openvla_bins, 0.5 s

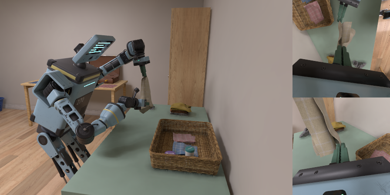R 5 44 1462, 64 8 77, 77 -1 -64, 2. L -14 -160 1483, 21 94 26, -81 2 58, 2. Base. Camera 622, 1 -97 -25

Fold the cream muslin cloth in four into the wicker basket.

124 122 112 120 109 138 0 129 130 133 136 187 141 0 128 128 128
